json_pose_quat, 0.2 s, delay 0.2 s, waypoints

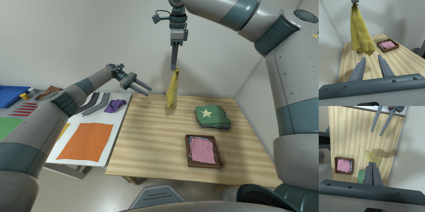R 642 -137 399, 0 0 -100, 98 -18 0, 1. L 676 2 223, -41 -83 -38, -90 44 1, 44. Base. Camera 137 -9 658, 68 -8 -73, -11 -99 0
{"right": {"position": [0.642, -0.137, 0.399], "rotation": [0.001, 0.768, 0.641, -0.001], "gripper": 0.001}, "left": {"position": [0.676, 0.002, 0.223], "rotation": [0.474, 0.440, -0.705, 0.291], "gripper": 0.044}, "base": [0.000, 0.000, 0.000]}

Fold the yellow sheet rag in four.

{"right": {"position": [0.641, -0.138, 0.399], "rotation": [0.002, 0.769, 0.640, -0.002], "gripper": 0.003}, "left": {"position": [0.688, -0.046, 0.224], "rotation": [0.533, 0.408, -0.667, 0.322]}, "base": [0.000, 0.000, 0.001]}
